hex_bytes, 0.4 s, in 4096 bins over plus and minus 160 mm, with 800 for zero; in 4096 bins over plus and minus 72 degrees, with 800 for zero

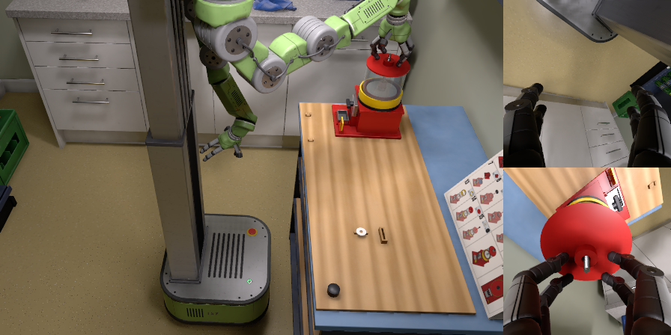R 463 810 1352, 15 97 21, -83 1 55, 56, tips 19 -34 147, 18 38 146, -18 30 146, -18 -30 146. L -116 1328 1447, -43 87 26, -82 -25 -51, 126, tips 18 74 147, 18 -74 147, -18 -74 147, -18 74 147. Base. Camera 1939, 1 70 71, 100 -1 0

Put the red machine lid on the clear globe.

7DB8007748008008009578008008008007C4807800800800800800800800800800800800800000800800800800800800800800800800800800800800800
